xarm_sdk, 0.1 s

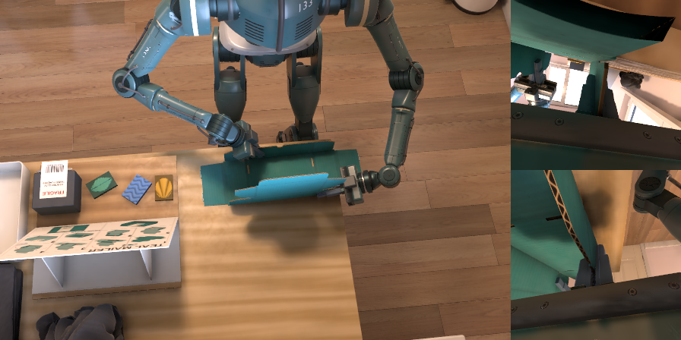R 325 -57 800, 6 56 -83, -99 -4 -10, 3. L 468 115 795, 4 -94 -34, 100 5 -1, 5. Base. Camera 965 -156 2323, -36 5 -93, 8 100 2
right.set_servo_cartesian([325.3, -56.8, 800.5, -173.2, 33.5, -84.1])
right.set_gripper_position(21)
left.set_servo_cartesian([467.9, 115.1, 795.2, -178.8, 70.4, 94.0])
left.set_gripper_position(37)
base.move(0.0, 0.0, 0.0)

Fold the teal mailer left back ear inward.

right.set_servo_cartesian([325.7, -57.0, 799.6, -173.3, 33.3, -84.6])
right.set_gripper_position(1)
left.set_servo_cartesian([467.6, 114.9, 795.1, -179.0, 70.3, 93.8])
left.set_gripper_position(2)
base.move(-0.1, -0.1, 0.0)
